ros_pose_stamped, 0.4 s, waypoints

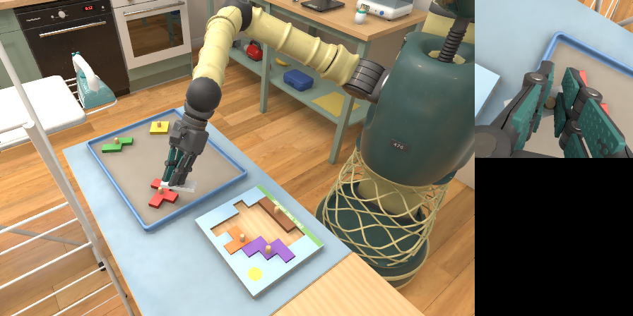R 856 -376 118, 53 -1 -85, -1 -100 1, 13. Base. Camera 1201 143 732, -56 -49 -67, -66 75 0
pose: {position: {x: 0.8564, y: -0.3761, z: 0.1180}, orientation: {x: 0.961, y: -0.002, z: 0.277, w: 0.006}}
gripper: {position: 0.0126}
base: {forward: 0.0000, left: 0.0000, turn_left: 0.000}

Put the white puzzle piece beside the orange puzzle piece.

pose: {position: {x: 0.8403, y: -0.2907, z: 0.1131}, orientation: {x: 0.938, y: 0.212, z: 0.269, w: -0.056}}
gripper: {position: 0.0000}
base: {forward: -0.0001, left: 0.0000, turn_left: 0.000}
